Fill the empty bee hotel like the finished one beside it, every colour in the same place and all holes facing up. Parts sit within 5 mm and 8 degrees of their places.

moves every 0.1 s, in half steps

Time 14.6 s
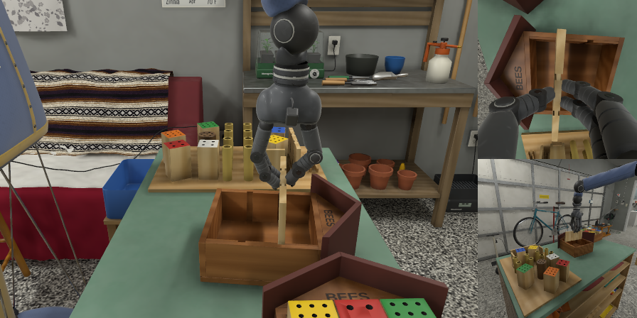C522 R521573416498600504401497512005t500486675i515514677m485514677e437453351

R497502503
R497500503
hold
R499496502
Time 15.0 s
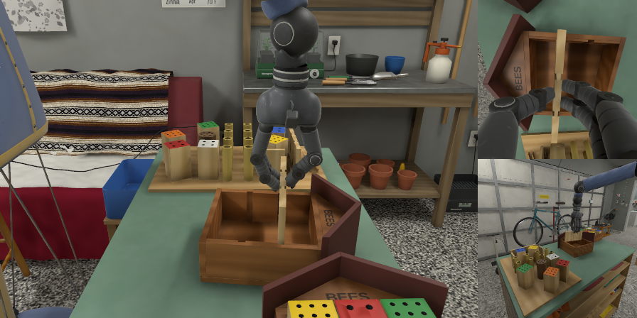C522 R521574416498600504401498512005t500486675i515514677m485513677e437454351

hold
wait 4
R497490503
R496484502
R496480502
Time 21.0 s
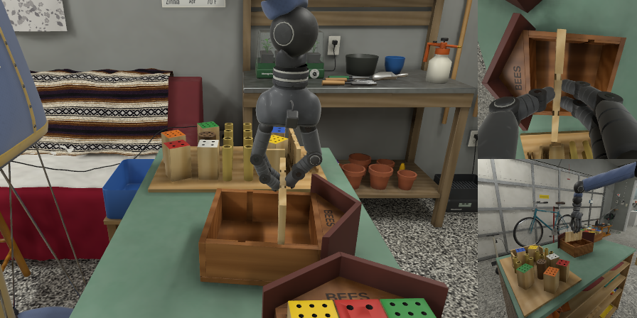C522 R520575416497600504401497511005t500485675i515513677m485513677e438455351

R499534507494500500500
R499544507494500500500
R500548506e522526514
R499548502e516526506
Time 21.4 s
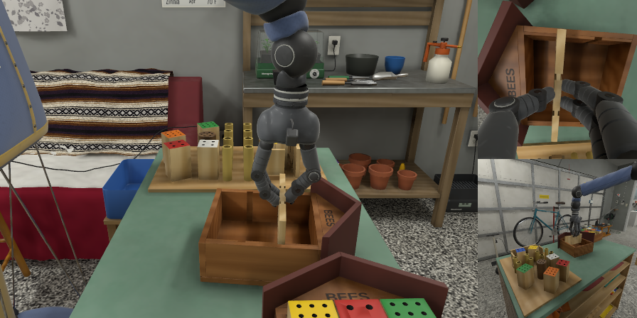C522 R521585417497600501401497511005t500485675i515513677m485513677e442459354

R497536500
R497526503
R497510503
hold
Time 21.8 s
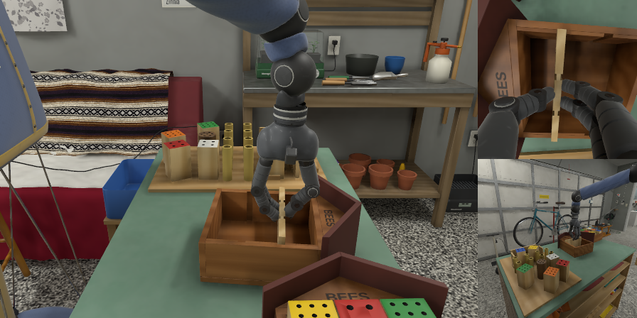C522 R521591417497600501401497511005t500485675i515513677m485513677e443462354

hold
R499496502
hold
hold
Rt500512495i500488495m500487495
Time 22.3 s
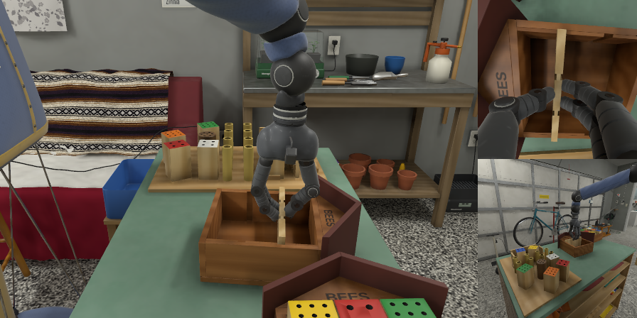C522 R521591417497600501401497511005t500485675i515513677m485513677e443462354

Rt500499500i500499500m500499500
Rt500499500i500501500m500501500
Rt500498500i500503500m500503500
Rt500497500i500503500m500503500
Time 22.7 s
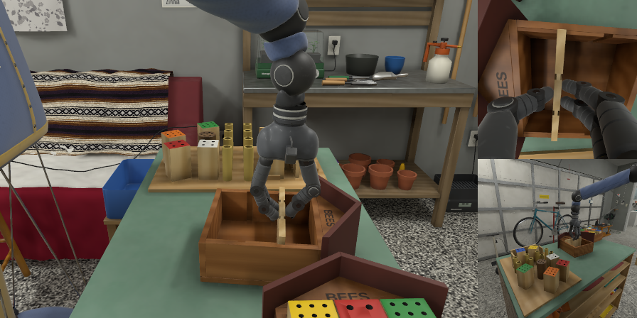C522 R521591417497600501401497511011t500482676i515516678m485516678e443462354

Rt500497500i500503500m500503500
Ri500503500m500504500
Rt500498500i500503500
Rt500497500i500503500m500503500
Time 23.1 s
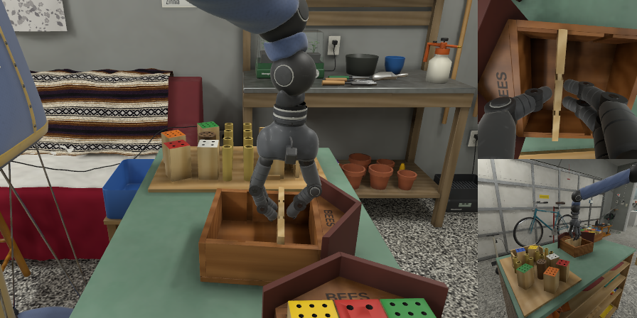C522 R521591417497600501401497511018t500479676i515520678m485520678e443462354

Rt500497501
R497492503
R497482503i500501500
R499464504
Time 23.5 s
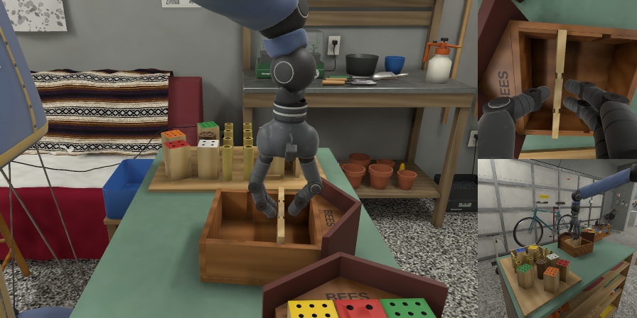C522 R521590417497600501401497511022t500477676i515521678m485521678e443461354

R499442507500504500500
R502432523500512500500
R504438542500522500500e508476528
R509454555499532502500
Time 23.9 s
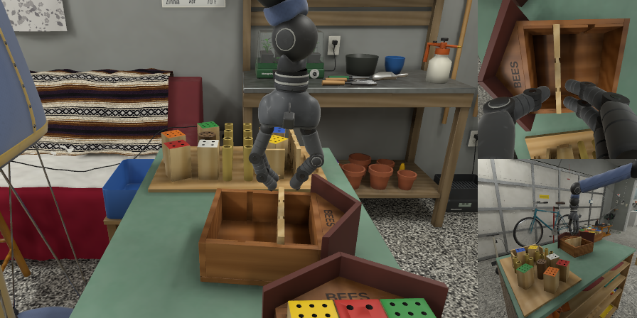C522 R522576423498600501403497523022t500477677i515522678m485521678e442455356

R509472555497536500500
R507488550500538500500
R506494546501538498500
R505496541500536500500
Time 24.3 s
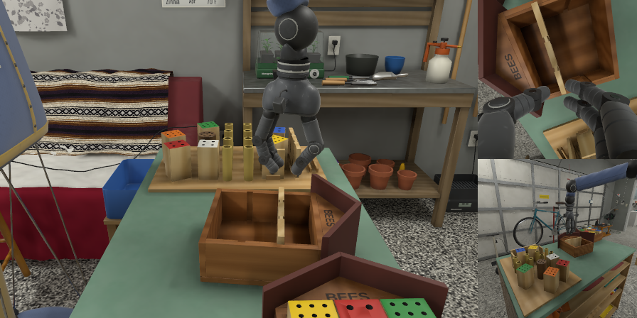C522 R524574433498600502412497547022t500477677i515522678m485521678e446456362

R507496542500536500500
R506498546500538500500
R506498546498538499500e521512528
R507496545498536499500e520508530
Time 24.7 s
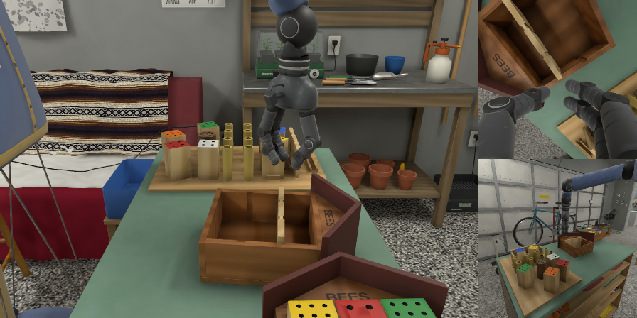C522 R526574443499600501431498572022t500477677i515522678m485521678e450458368

R507496545500536500500e521512531
R505498544500536500500
R505498544500538500500e518510528
R506496546501538498500e515490538
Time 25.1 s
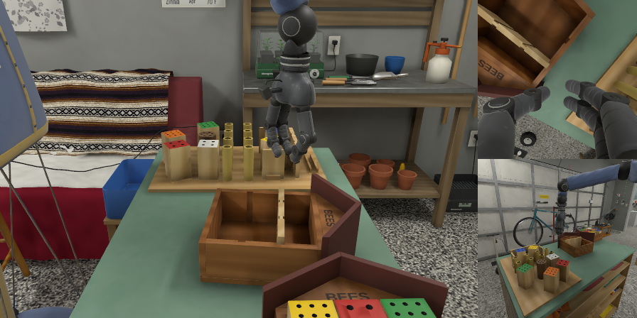C522 R528574452499600502453498588022t500477677i515522678m485521678e454459374

R507496545500536497500e513488540
R507496545498536499500e516504537
R505498544500538500500e520516532
R507498545500538500500
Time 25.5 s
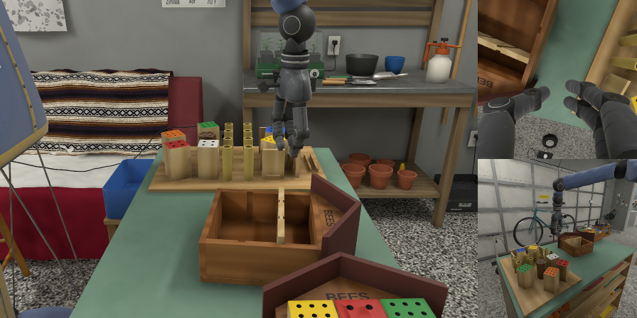C522 R530574462500600501480499598022t500477677i515522678m485521678e457458382

R507496545500536500500e517512533
R505498544500536500500e512494542
R505496544500536500500e511490543
R507496545498536499500e513504540
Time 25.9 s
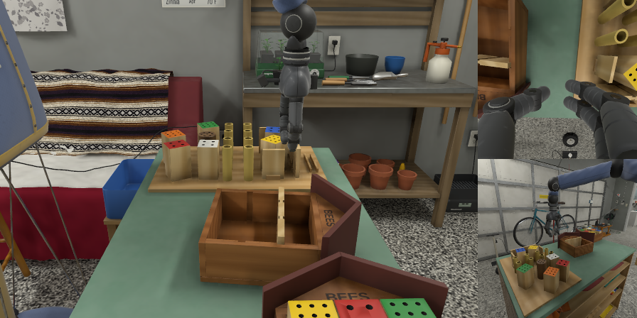C522 R532574471500600501507499600022t500477677i515522678m485521678e460457390

R507498545500538500500e517518535
R507498545500538500500e517518535
R505498544500536500500e511500543
R506498546500536500500e509492549
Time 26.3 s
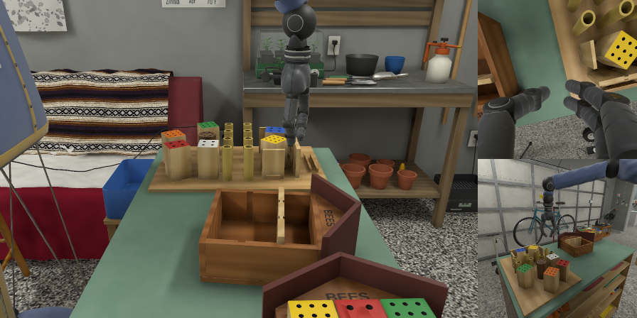C522 R534574480500600501535499594022t500477677i515522678m485521678e462458399

R506494546498536499500e510502545
R507496545498538499500e513516537
R507498542500538500500e514522536
R505498544500536500500e511510543
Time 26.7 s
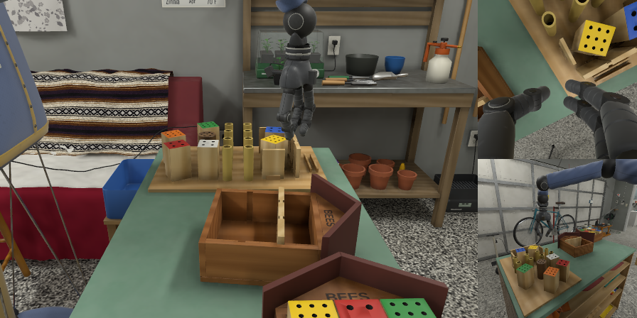C522 R536574489500600500560500580022t500477677i515522678m485521678e465459408

R507498545500536500500e506496549
R506496546500536500500e507500550
R507496545498538499500
R505498544500538500500
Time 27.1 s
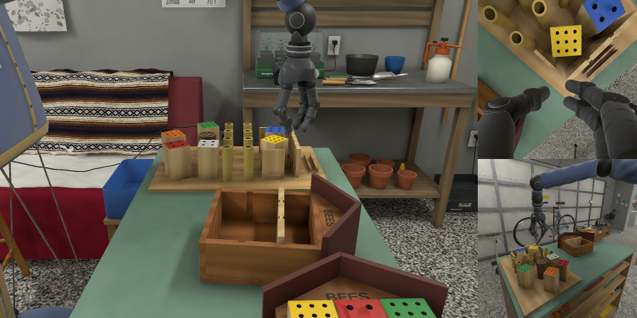C522 R537574499500600500580500560022t500477677i515522678m485521678e466459418

R507498542500536500500e506508546
R507498545500536500500e502498554
R506496546500538500500e504506551
R506498546500538500500
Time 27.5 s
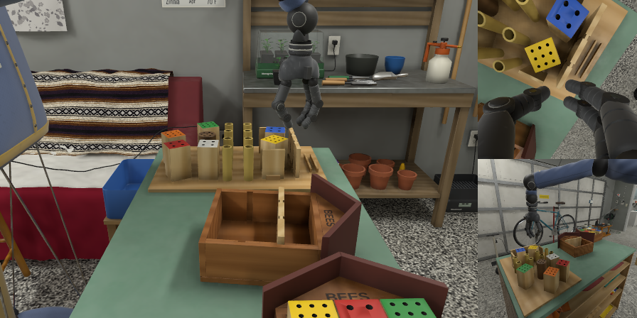C522 R539574508499600500594501535022t500477677i515522678m485521678e467460428

R507500545500536500500
R507500548498536499500
R509500555498536499500
R508510562501532498500
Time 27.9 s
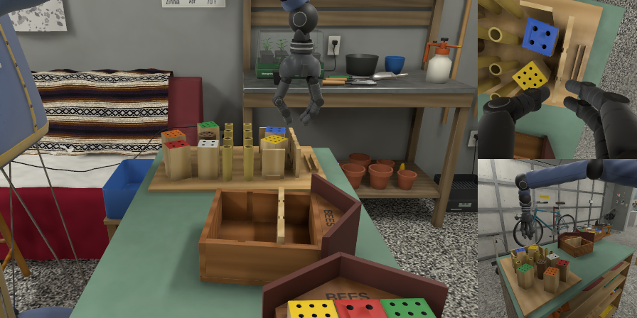C522 R541574517499600500599501512022t500477677i515522678m485521678e469465438

R508522562501526498500
R507526550500516500500e503534562
R504524529500506500500
R501514511
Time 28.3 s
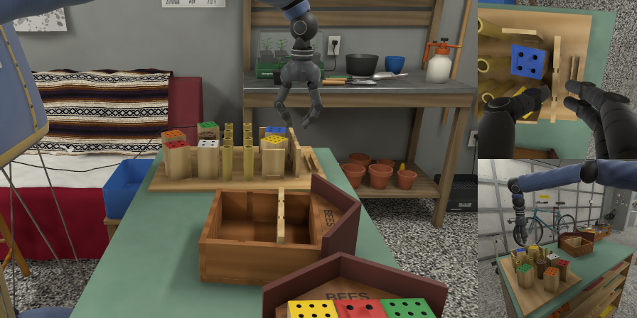C522 R543580528499600500600501499022t500477677i515522678m485521678e469471449

R497504500
hold
hold
hold
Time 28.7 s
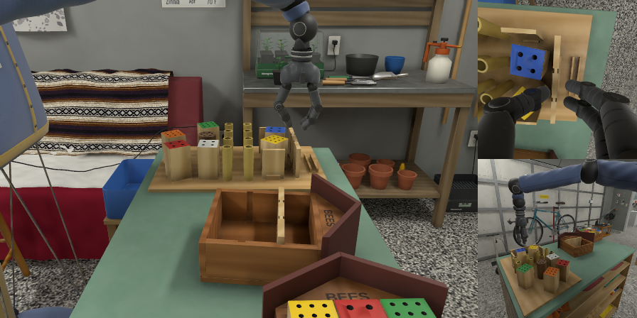C522 R543580527499600500600501499022t500477677i515522678m485521678e470471448

R496506502
R494514500
R492524501
R490532499
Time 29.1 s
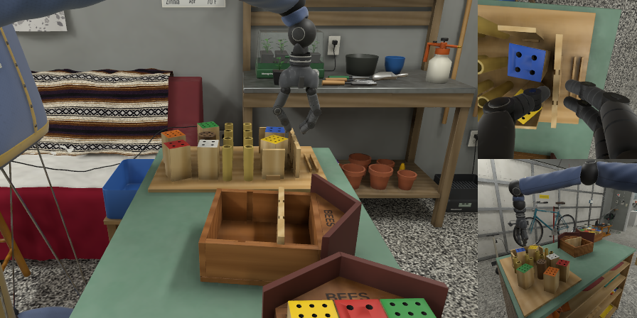C522 R542585527499600500600501499022t500477677i515522678m485521678e470473448

R492538501501502498500
R496534502
R497526503
R497518503
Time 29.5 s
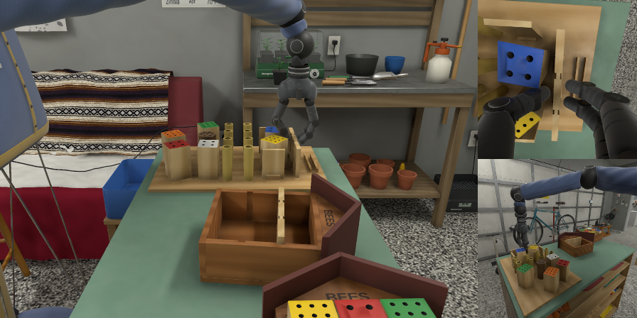C522 R542591527500600501600500498022t500477677i515522678m485521678e472478446

hold
hold
hold
Rt500505500i500496500m500496500
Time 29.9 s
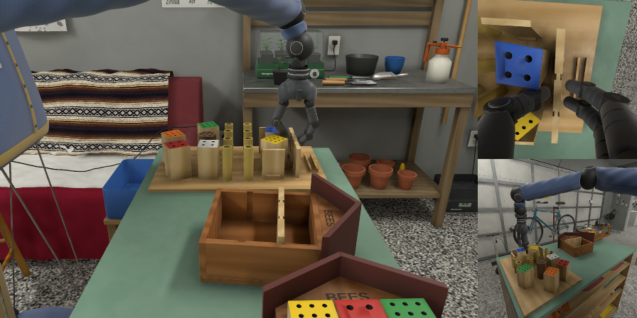C522 R542592527500600501600500498022t500477677i515522678m485521678e472479446

hold
Rt500505500i500496500m500496500
Rt500505500i500496500m500496500
Rt500505500i500496500m500496500
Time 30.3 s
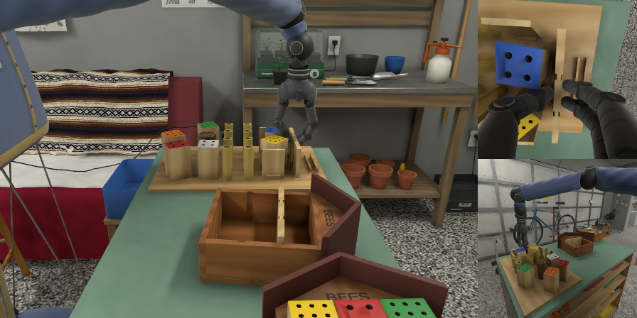C522 R542592527500600501600500498011t500483677i515517678m485517678e472479446

Rt500503500i500496500m500496500
Rt500505498i500497499m500496499
Rt500516492i500489495m500488495
R499494502t500526486i500482491m500481491
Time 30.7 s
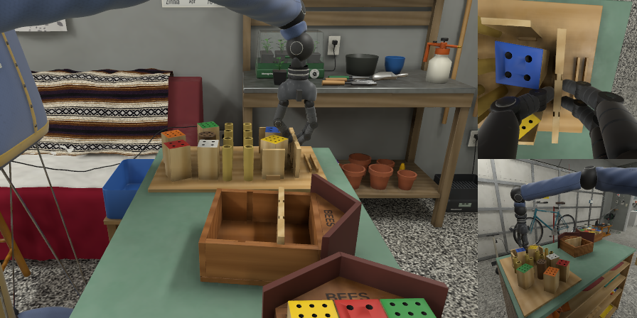C522 R542593527500600501600500498007t500486676i515515677m485515678e472479446

R496482502t500523488i500483492m500483492
R496462502t500523489i500482493m500482492e496480515
R497440500t500522489i500484493e491466514
R497418503t500519491i500486495m500485494
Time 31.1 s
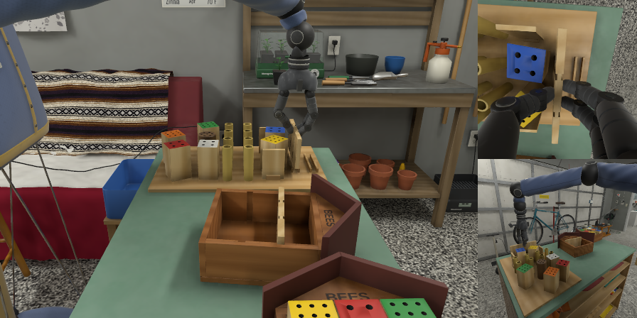C522 R542583527500600501600500498006t500486676i515515677m485515677e471473446

R497402503t500521490i500484493m500483493e480440517
R492404488t500524488i500482492m500481492e478428510
R484420463i500481491m500480491e482438475
R476446435
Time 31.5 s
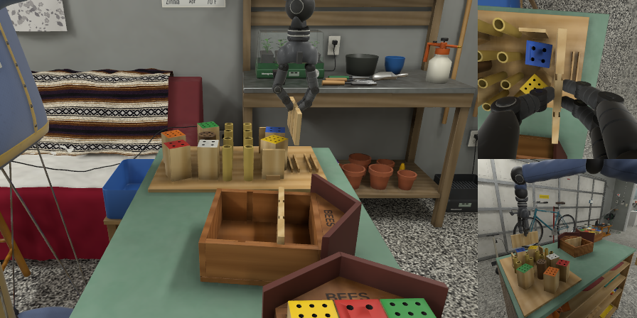C522 R540565522500600501600500498006t500486676i515515677m485515677e466458443

R468474413i500481492
R464490400500502500500e495486391
R461496397500504500500e490488390
R460496401500504500500e486492392
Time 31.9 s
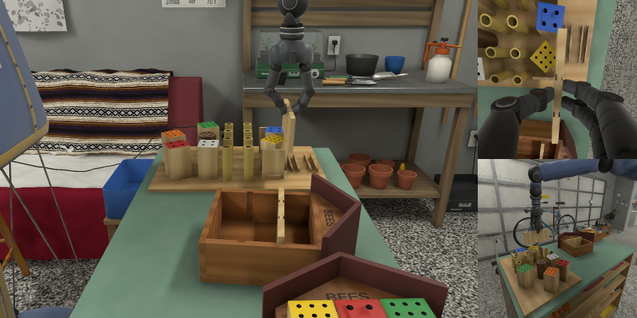C522 R532563501501600501600499496006t500486676i515515677m485515677e464453419

R460496401e484496395
R461498400500502500500e480498397
R461498400500504500500e475500399
R461498400e472502403
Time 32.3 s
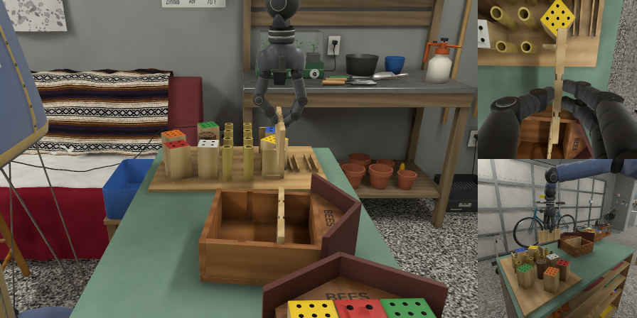C522 R524563478502600502600498494006t500486676i515515677m485515677e459452394

R463496401502502501500e467502405
R463496401502504501500e463502407
R463496401500504500500
R462496403
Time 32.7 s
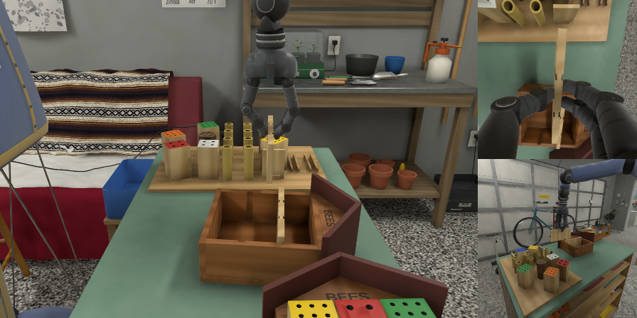C522 R517563456503600503600497492006t500486676i515515677m485515677e450451373

R460496401500504500500e454508412
R461498400e450508414
R463498401e447510417
R465500408500502500500e449514424
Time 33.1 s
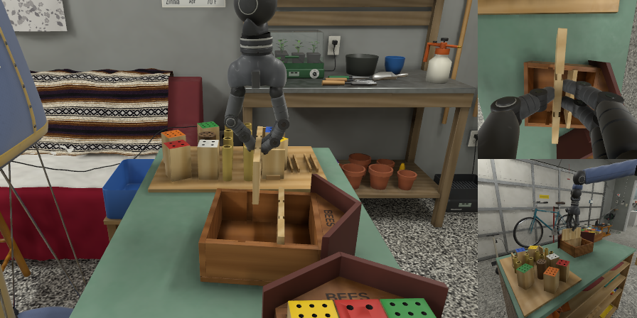C522 R509563434503600503599497490006t500486676i515515677m485515677e438453353

R467504418e454516433
R474510434499502502500
R481518451
R488524471
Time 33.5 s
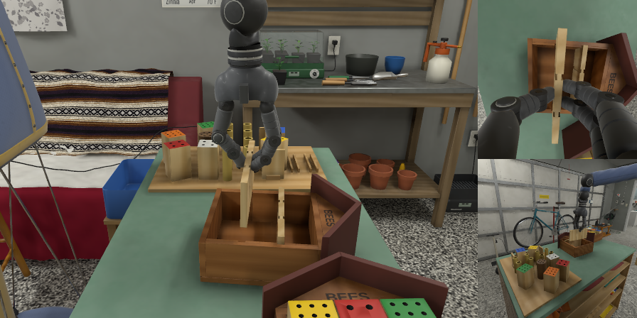C522 R504566422503600503599497489006t500486676i515515677m485515677e429456341

R493524489
R496516499
R497504503498500499500
hold
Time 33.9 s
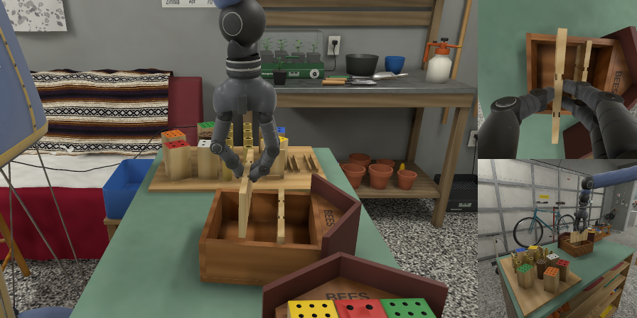C522 R503570420503600503599497489006t500486676i515515677m485515677e429458339

hold
hold
R497500503
R497504503
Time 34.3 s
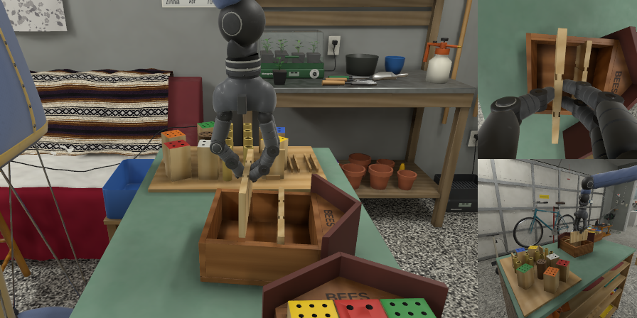C522 R503571420503600503599497489006t500486676i515515677m485515677e429458339

R497504503
R497500503
R497498503
R497500503
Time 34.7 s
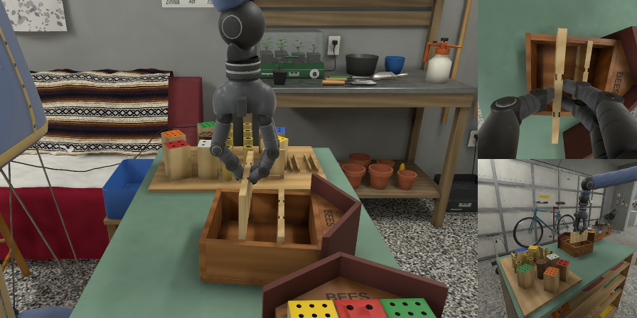C522 R503572420503600503599497489006t500486676i515515677m485515677e430459339

R496504502
R497504500
R498504499e498504496
R497506500e502502501
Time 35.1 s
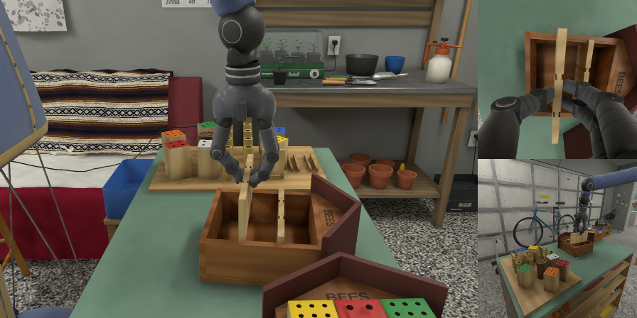C522 R503574420503600503599497489006t500486676i515515677m485515677e430460339

R497504503
hold
R499498502
hold
hold
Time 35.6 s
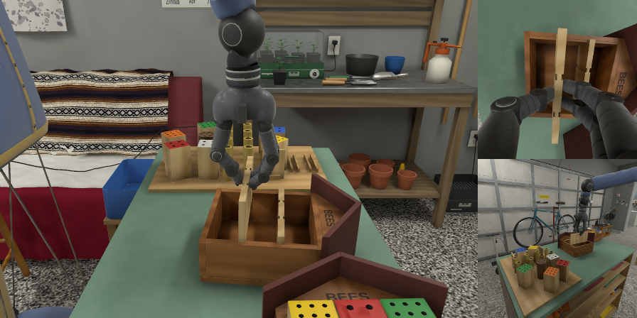C522 R503574420503600503599497489006t500486676i515515677m485515677e430460339

R497508503
R496520505497500500500
R496534505496500499500
R495546506494500498500
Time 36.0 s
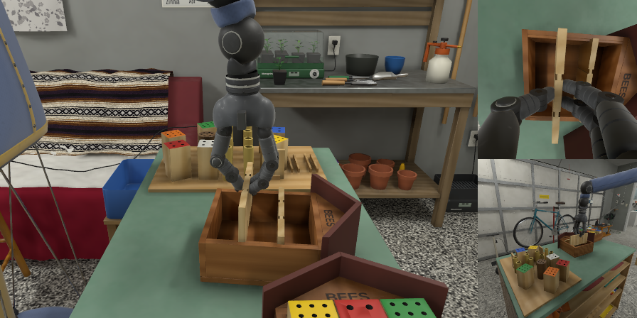C522 R503578420503600501599497489006t500486676i515515677m485515677e432462340

R496552505t500523489e518526507
R497548503e515526504
R496538502e508524496
R496524502e505520497
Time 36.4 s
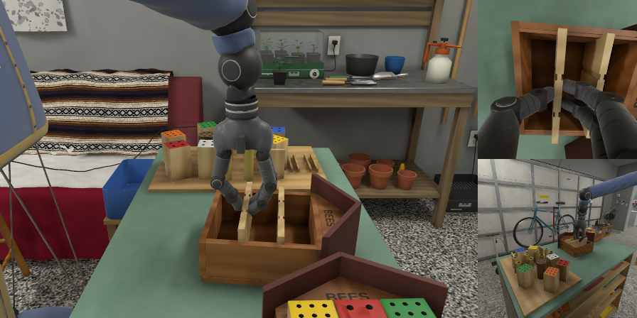C522 R503590420504600499599496489006t500486676i515515677m485515677e435466341

R497512503e503512497
R497502503
hold
Rt500522489i500482492
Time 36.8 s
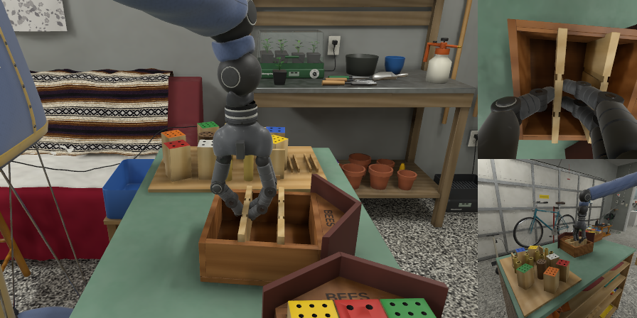C522 R503592420504600499599496489006t500486676i515515677m485515677e435467342

Rt500517493i500486495m500485494
Rt500506498i500495498m500495498
Rt500499500i500501500m500501500
Rt500498500i500502500m500502500
Rt500497500i500503500m500503500
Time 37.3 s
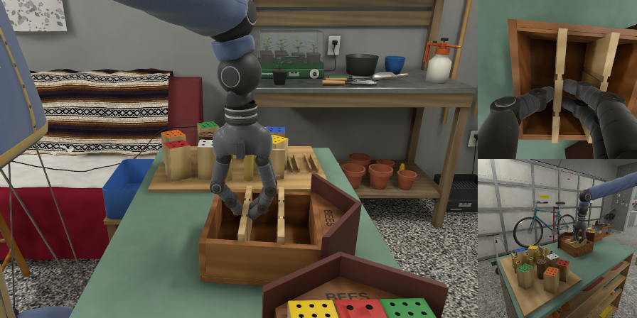C522 R503592420504600499599496489010t500484676i515517678m485517678e435467342

hold
R499498502
Rt500498500
R499496502t500497500
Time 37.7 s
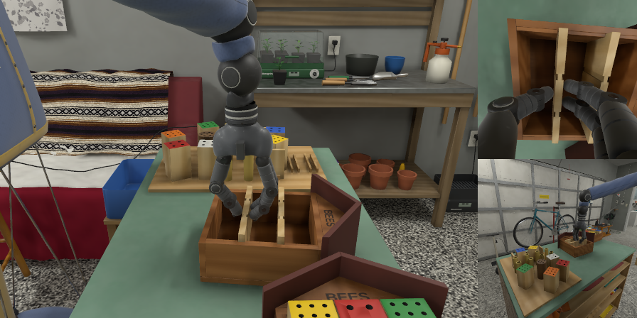C522 R503592420504600499599496489015t500481676i515519678m485519678e435467342

R499486502
R497474503m500501500
R498454506i500501500
R500436513500498500500e493474505
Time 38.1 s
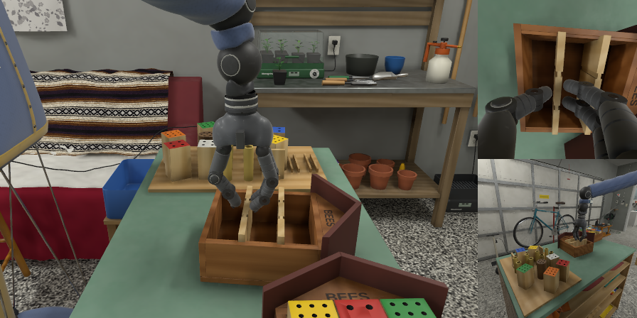C522 R503585421504600500599496489017t500479676i515519678m485519678e434465341

R506428539500492500500e507462526
R514434567500484500500e524462549
R521458590499476502500e540470567
R525480601500470503500e551484579
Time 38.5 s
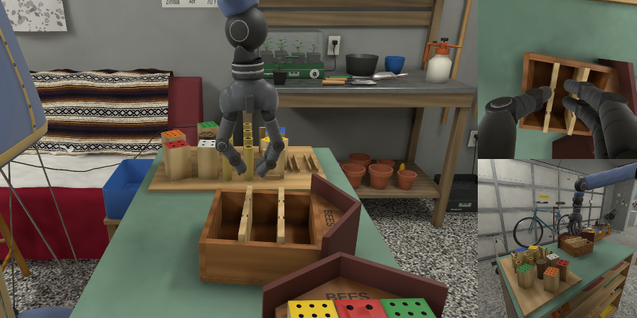C522 R507574436504600500600496503018t500479676i515520678m485520678e439457351

R524494606500468503500e554494582
R524496606500468500500e551496582
R522496605500470500500e547496584
R522496605500470500500e545498590
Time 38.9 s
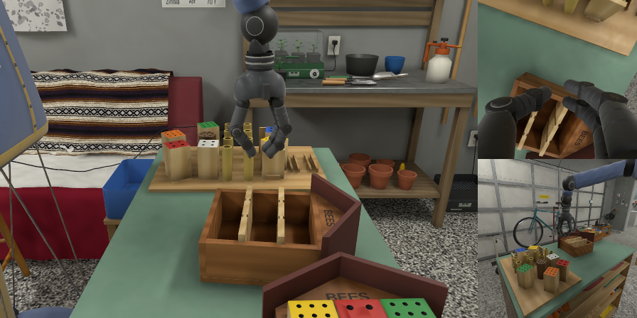C522 R512574456502600500597498524018t500479676i515520678m485520678e450454370

R524498606500468500500e542500590
R524498606500468500500e539502593
R524496606502470501500e537504596
R524496606500470500500e531502599
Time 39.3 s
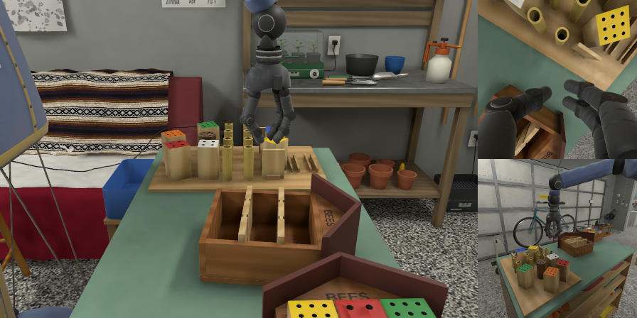C522 R517574478501600501589499546018t500479676i515520678m485520678e458453391

R524498606500468500500e529504603
R524498606500468500500e525506604
R523500603500470500500e521508606
R523506600500474500500e518512604
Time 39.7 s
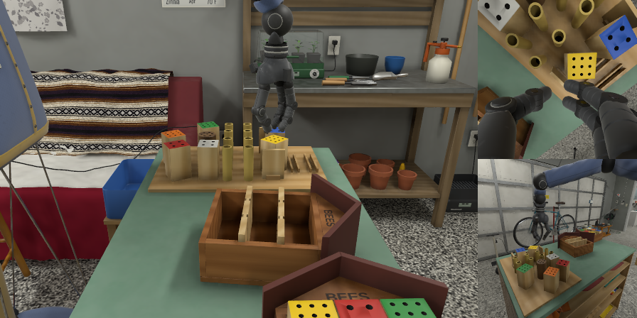C522 R524574504499600500574501567018t500479676i515520678m485520678e463453415

R519516586500482500500e516520589
R513524566501490498500
R508526538
R501520517
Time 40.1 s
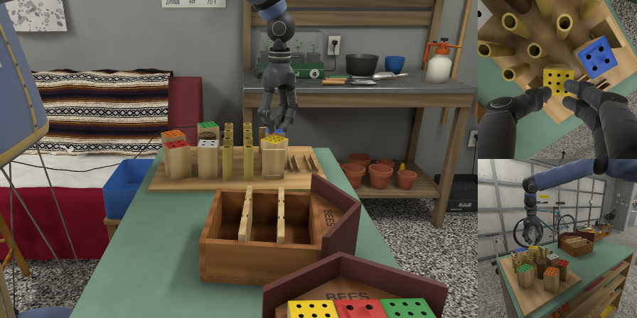C522 R527579515499600500569501572018t500479676i515520678m485520678e466457429

R499510504
hold
hold
hold
Rt500491500i500509500m500509500
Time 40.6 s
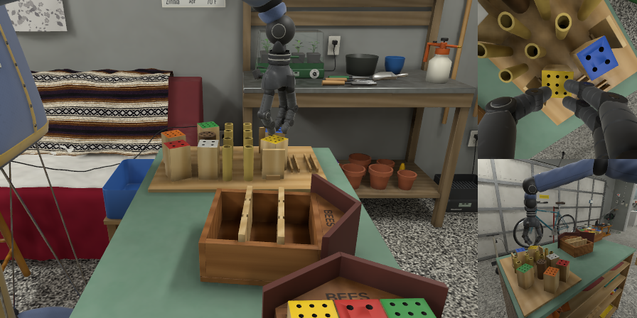C522 R527581516499600501569500572018t500479676i515520678m485520678e467458429

Rt500482500i500517500m500517500
Rt500477500i500523500m500523500
R496498502t500483500
hold
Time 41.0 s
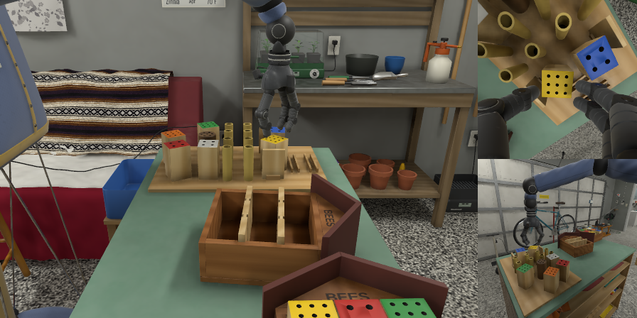C522 R527581516500600501570500572061t500457677i515541678m485541678e467458429

hold
hold
hold
R499500502
R499508502498498499500
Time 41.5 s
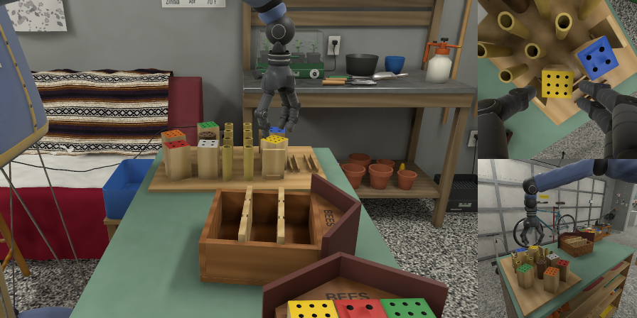C522 R527581516500600501570500572067t500454677i515544678m485544678e467459429

R499518502
R499530502
R497532500
R497524500
